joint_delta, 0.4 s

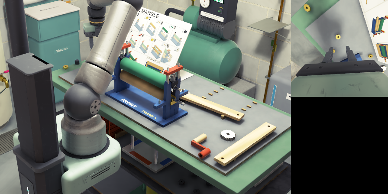R joints -11 45 56 87 -39 69 10, 433 411 145, 0 0 -100, 89 -45 0, 42. Torso joints 526. Base. Camera -645 -963 904, 62 61 -50, 71 -70 2

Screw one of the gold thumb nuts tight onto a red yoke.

R473577475514429435448500 B500500500
